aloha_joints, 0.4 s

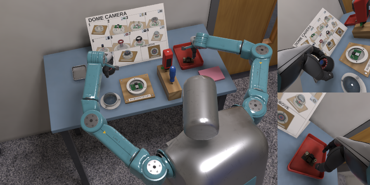R joints 106 55 -97 93 56 -76 77, 622 -366 74, 0 0 -100, 84 -54 0, 30, tips 15 16 124, 15 78 125, 6 44 74. L joints 107 23 -75 62 86 -70 0, 678 117 192, 0 0 -100, -78 62 0, 55, tips 15 -11 124, 24 -82 125, 6 -81 125. Torso joints 226. Base. Camera -343 524 1487, 51 -28 -81, -53 -85 -4
[1.861, 0.409, -1.306, 1.074, 1.499, -1.226, -0.009, 0.58, 0.015, -0.011, 0.124, 0.024, -0.082, 0.125, 0.006, -0.081, 0.125, 1.847, 0.952, -1.692, 1.619, 0.982, -1.322, 1.337, 0.31, 0.015, 0.016, 0.124, 0.015, 0.078, 0.125, 0.006, 0.044, 0.074, 0.226, 0.000, 0.000, 0.000]

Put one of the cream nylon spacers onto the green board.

[1.862, 0.409, -1.306, 1.074, 1.499, -1.227, -0.009, 0.42, 0.016, -0.026, 0.122, 0.023, -0.076, 0.125, 0.006, -0.072, 0.123, 1.833, 0.954, -1.693, 1.616, 0.972, -1.308, 1.341, 0.16, 0.015, 0.028, 0.124, 0.015, 0.066, 0.125, 0.007, 0.043, 0.073, 0.226, 0.000, 0.000, 0.000]
